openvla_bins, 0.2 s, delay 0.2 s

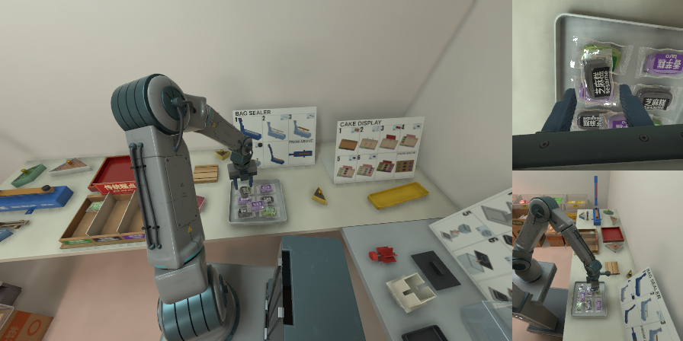R -55 64 822, 0 70 71, 97 -18 17, 51. Base. Head -86 46. Camera 723, 0 -70 -72

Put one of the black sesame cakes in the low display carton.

128 136 136 128 128 128 119 128 128 128 128 128
